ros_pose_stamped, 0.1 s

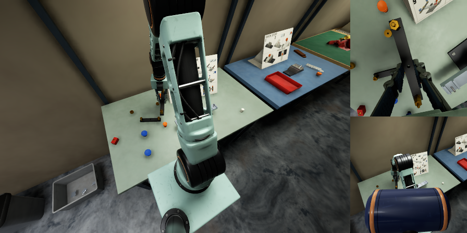R 493 -64 151, 2 1 -100, -44 -90 -1, 24. Base. Head -27 55. Camera -16 102 719, 51 -26 -82, -46 -89 0
pose: {position: {x: 0.4929, y: -0.0643, z: 0.1511}, orientation: {x: -0.974, y: 0.225, z: -0.007, w: 0.006}}
gripper: {position: 0.0244}
base: {forward: 0.0000, left: 0.0000, turn_left: 0.000}
head: {pan: -0.474, tilt: 0.960}

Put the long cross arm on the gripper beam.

pose: {position: {x: 0.4487, y: -0.0856, z: 0.1522}, orientation: {x: -0.993, y: 0.119, z: 0.000, w: 0.004}}
gripper: {position: 0.0000}
base: {forward: -0.0001, left: 0.0000, turn_left: 0.000}
head: {pan: -0.473, tilt: 0.960}
